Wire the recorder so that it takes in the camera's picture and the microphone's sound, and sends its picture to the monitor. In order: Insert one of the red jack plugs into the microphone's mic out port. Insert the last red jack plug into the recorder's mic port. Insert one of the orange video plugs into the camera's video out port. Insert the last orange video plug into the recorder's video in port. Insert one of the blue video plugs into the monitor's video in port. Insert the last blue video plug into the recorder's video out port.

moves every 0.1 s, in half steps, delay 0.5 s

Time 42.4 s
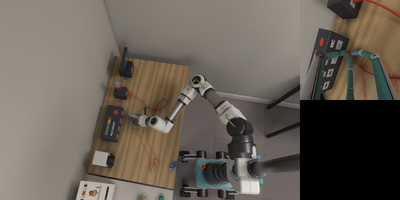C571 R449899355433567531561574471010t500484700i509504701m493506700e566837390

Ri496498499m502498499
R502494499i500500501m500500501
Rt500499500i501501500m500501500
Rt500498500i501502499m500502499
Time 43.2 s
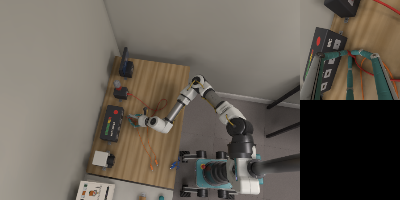C571 R449900355433567531561574471013t500484700i511504702m491506701e566837390

Rt500501500i503502499m495502500
Rt500503500
R503496497
R503496497500500497500i499500500
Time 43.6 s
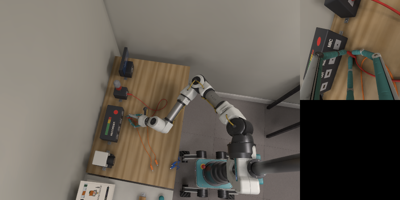C571 R449900355433567531561574471020t500480700i514507701m489508700e566837390

R507496496499500496500
R510498496498500494500
R513502497496500493500
R510506499
R507506499499500496500
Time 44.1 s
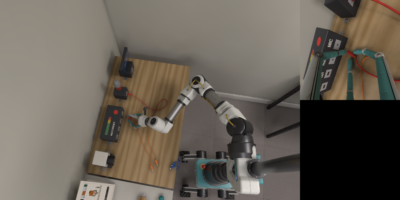C571 R449900355433567531561574471025t500481700i517509700m484510700e566837390

Rm501500500
Rm501502500
Ri501502500
Ri501503500m501503500
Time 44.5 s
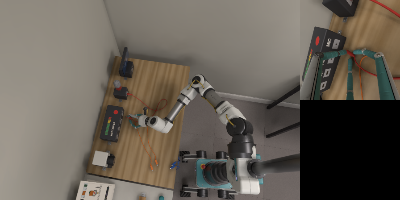C571 R451900354435570530564571470024t500481700i516509700m484509700e566836391

Rm501504500
Rt500501500i486494499m515495498
Rm515495499
Ri488495499
Ri493499499
Ri493501498m507500498
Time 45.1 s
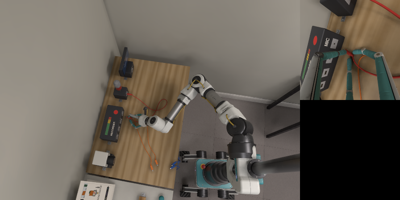C571 R451901354436571530564570470023t500481700i515507699m484507699e566836391

hold
hold
Ri493500498
Rm507499498
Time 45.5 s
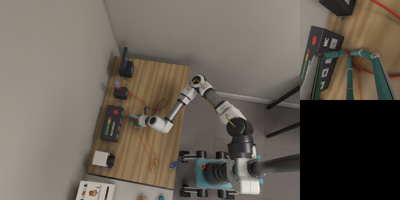C571 R451901354436571530565570470010t500482700i508503700m493503700e566836391

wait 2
R503486497
R504474499
R504460507500494500500
R505454514502490499500
R504458520500486497500
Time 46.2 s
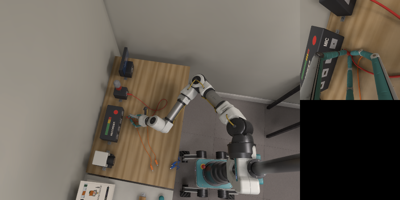C571 R451901354436571530565570470011t500482700i508503700m493504700e566836391

R503466519500488497500
R501478513499492498500
R501488504500496500500
hold
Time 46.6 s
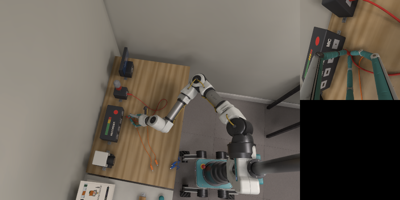C571 R452897355436571529565570471011t500482700i508504700m493504700e568833393

hold
hold
R497500500501498504500
R496504501501496507500
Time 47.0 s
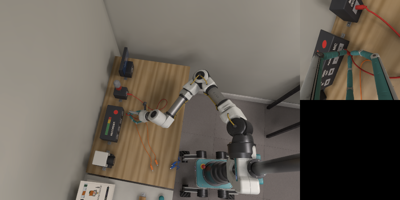C571 R452892358435572524568569475011t500482700i508504700m493504700e570829396

R494504502502496509500
R494502502501496507500
R494498500
R493498498500498503500
R492496499
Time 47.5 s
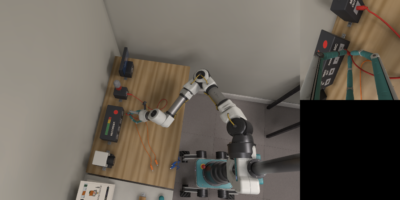C571 R451892358434571524567570476011t500482700i508504700m493504700e571829396

R492496499
R490494501
R490494501
R492496499
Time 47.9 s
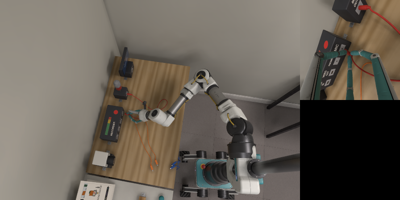C571 R450893359431569523565573478011t500482700i508504700m493504700e572830396

hold
hold
hold
R493494498
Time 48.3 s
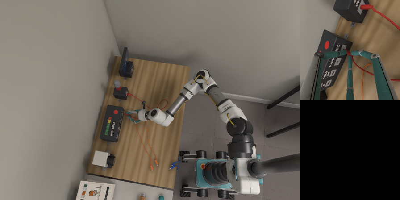C571 R448892359431568522565573478011t500482700i509505700m493505700e571830396

R490492498
R487490498
R486490499
R484490500
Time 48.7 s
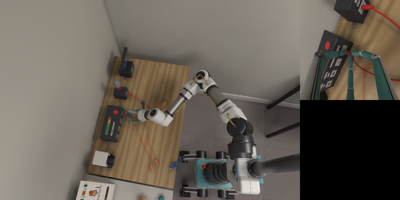C571 R448892359431569523565573478012t500482700i509506700m494506700e571830395

R482490500
R482492500m505493498
R480494502i492494497
Ri491493497m504491498
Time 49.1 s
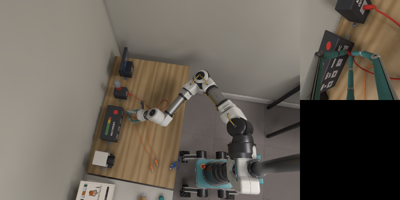C571 R446891359431569522565573478013t500482700i509506700m494508700e570830395

hold
hold
hold
R494496500
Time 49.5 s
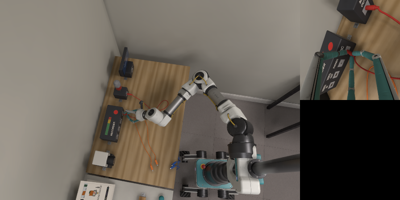C571 R444891359431569522565572478016t500482700i510509701m495510700e568830394

R500500500
R506504500
R511506501
R511504498
R511502498i493498498m506496498
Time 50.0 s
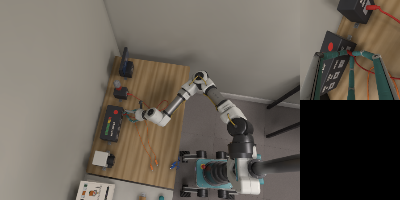C571 R444891359431569522566572478016t500482700i510509701m495510700e568830394

Ri494501499m507499499e503494503
Ri495502499
Rm507500498
hold
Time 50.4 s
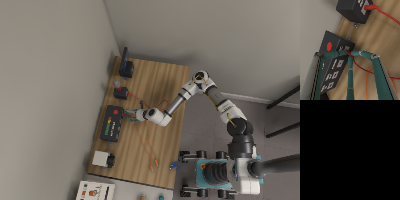C571 R446892359431569523565573478011t500482700i508503700m493505700e570830395

hold
R506492498i508507499m491505499
R510484496t500495500i515511499m484510499
R526466493t500491500i520514499m479513499
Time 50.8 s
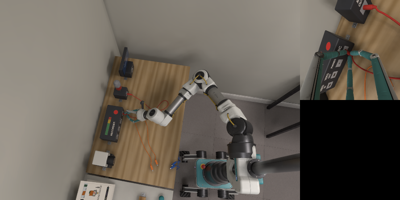C571 R446892359431568523565573478010t500482700i508503700m493504700e570830395

R540448488501496502500i511506500m489507500
R551442482499480508500i502501500m498501500
R548448473498460515500
R540466470494448521500i498498500m503498500
R530480468496442522500
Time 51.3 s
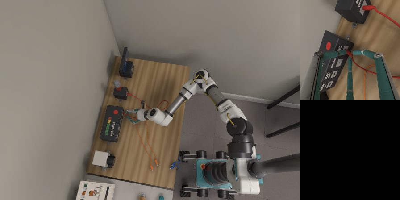C571 R448890359431568522565573478035t500477700i521513699m478513699e571829396

R523490466494440524500
R519494467496440522500
R519496464494438521500
R520498459496438520500
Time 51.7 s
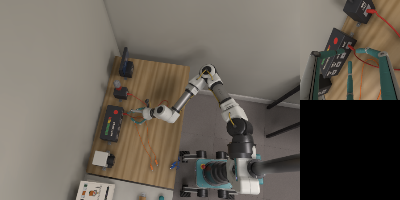C571 R455881354422563508562578490041t500473700i523514699m476514699e583821402

R521500452498436513500
R522502443501436510500
R520496432502436506500
R523498421504436502500
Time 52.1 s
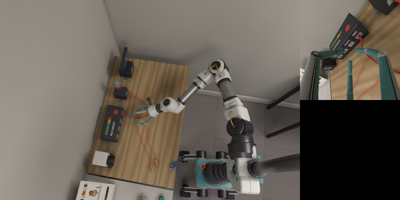C571 R458879346417551476551586509040t500473700i523513699m477513699e594815406

R525496417507436499500
R525498414509436498500
R525500414509436498500
R525500414509436498500
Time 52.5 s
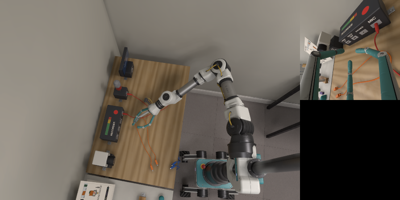C571 R463880335429545446537589526040t500473700i523513699m477513699e594817405

R524500412509436498500
R524498412509438498500
R524498409509438498500
R526498408510438499500
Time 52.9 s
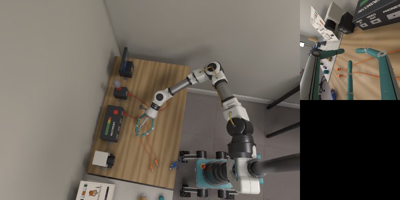C571 R469880319455549425524587543040t500473700i523513699m477513699e583820402

R524500404510436499500
R526508402510438499500
R526524402507448499500
R527538410507460499500
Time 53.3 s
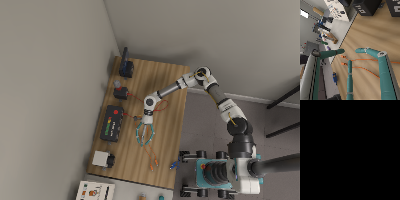C571 R475881302488553416506585553040t500473700i523513699m477513699e566825395

R524542431504476499500
R517534456
R511520479
hold
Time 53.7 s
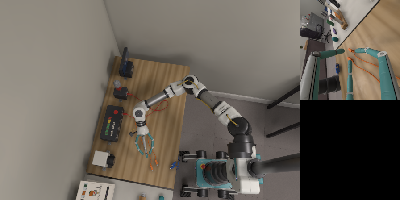C571 R481883286519558421485582556040t500473700i523513699m477513699e548829382

hold
hold
R505506485495490512500e496504495
R510512472491480524500
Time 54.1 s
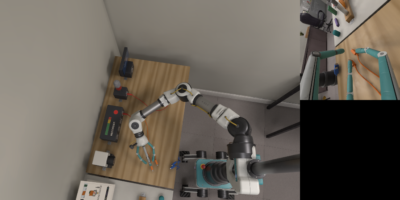C571 R485890276528559424480581555040t500473700i523513699m477513699e542832375

R514516464488474532500
R515514463487474533500
R512512468488474535500
R507508475488476532500
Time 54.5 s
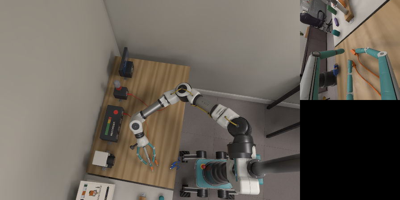C571 R485890276528559424478581554040t500473700i523513699m477513699e542832375

R500504484493484522500
R492498488496492511500
R486494491
R484494490
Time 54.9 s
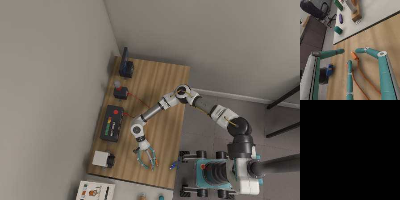C571 R488893270528559424453578542040t500473700i523513699m477513699e541836373

R482494492
R482496492
R481498490
R481500490
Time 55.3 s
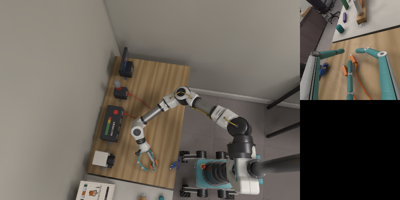C571 R487894267528559424443574536040t500473700i523513699m477513699e540837371

R481504490
R484506490
R489506494500502497500
R494500500502506493500
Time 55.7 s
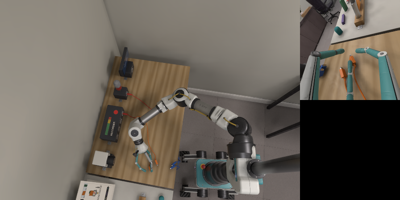C571 R483894266528559424443574536040t500473700i523513699m477513699e538837368

R495490510505512485500
R496482520510518478500
R499480533512522471500
R504484541512524468500
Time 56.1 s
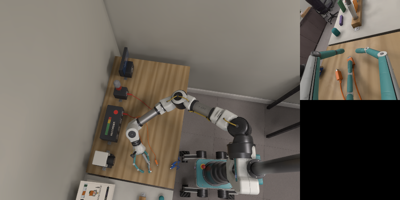C571 R479895265528559424443574536040t500473700i523513699m478512699e535838365

R507492547512524468500
R507496544510522472500
R505498530508516482500
hold
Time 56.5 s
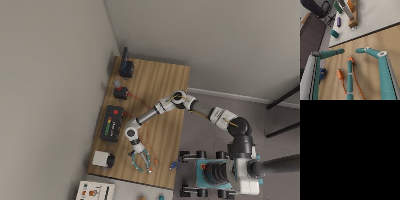C571 R479893268528559424457578545040t500473700i523513699m478513699e536836366

hold
hold
R506506492500500500500t500503500i498499500m502499500
R509514486t500505500i496498500m504498500e499502496
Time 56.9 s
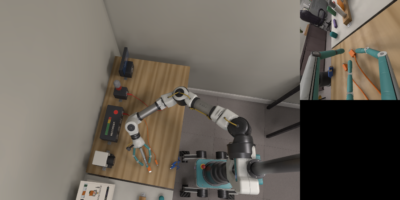C571 R479892276528559424478581554040t500473700i523513699m478513699e538834371

R514524480500502497500t500505500
R516530478t500505500i497498501m504498501
R514532482t500504500i497498501
R508528488t500502500i499499500m501499500
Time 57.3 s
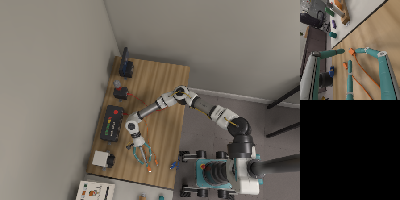C571 R479892276528559424479581555039t500474700i523513699m478513699e538834371

R503520492t500508498i490495497m509494497
R505516493t500501500i498499500m501499500
Rt500499500
hold
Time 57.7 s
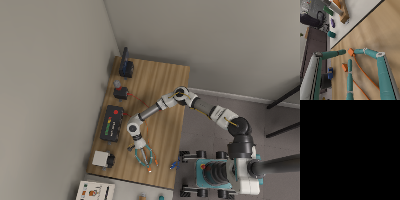C571 R482898273528558424481581555028t500481700i519510700m483510700e539836370

Ri503503501m497503501
Ri503504501
Ri504504501m496504500
R502502499i487494499m512494499
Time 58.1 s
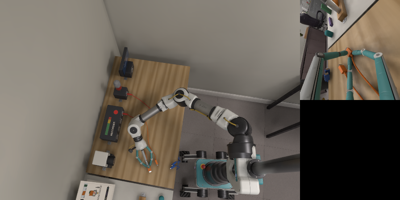C571 R482901272528558424481581555018t500483699i513507699m487507699e539837369

Rm514494498
Ri488495499m513494499
Ri493499499m508498498
Rm508499498
Ri492500498
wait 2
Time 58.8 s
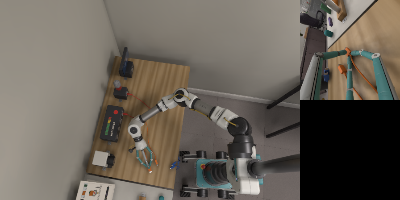C571 R482902272528558424481581555010t500482699i507502699m492503699e539837369

hold
hold
R503484497
R500468497
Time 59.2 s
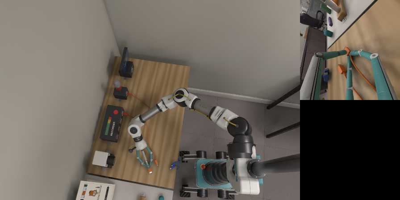C571 R482901272528558424481581555010t500482699i507502700m492503700e539837369

R496442498
R492428499
R486432499
R487450498
R490470498
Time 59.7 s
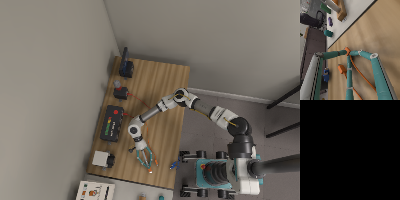C571 R482900272528558424481581555010t500482699i507503700m492503700e539836369

hold
hold
hold
R502498499500506500500
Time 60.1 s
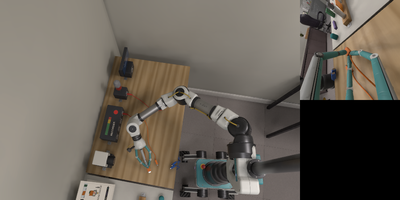C571 R480889272528559424481581555010t500482699i507503700m492503700e537832370

R499498498500514500500
R494500500500528500500
R489500502500542500500
R487500501500554500500
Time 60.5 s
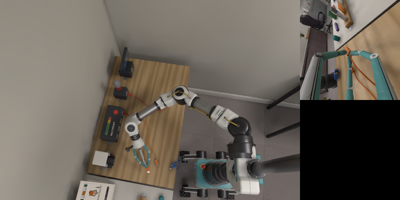C571 R479887272528558424481581555010t500482699i507503700m492503700e537831370

R484500500501560501500e559492558
R483500499501562502500e556488552
R483500499498564501500e548482546
R483500496498564501500e537476536
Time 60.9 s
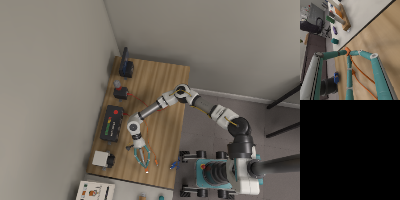C571 R477887272516558420490581558010t500482699i507503700m492503700e542832375

R483498496498562501500
R485496495498552501500
R488496495500542500500
R490498495500534500500
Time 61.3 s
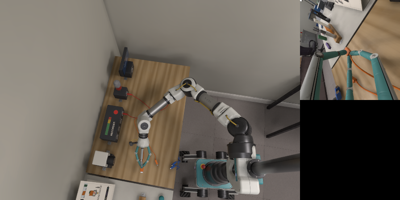C571 R471888273485559421512581558010t500482699i507503700m492503700e551830385

R492496494500530500500e475446496
R496500493499530498500e481468493
R496500493500530497500e489494494
R492500494502532499500e496520493
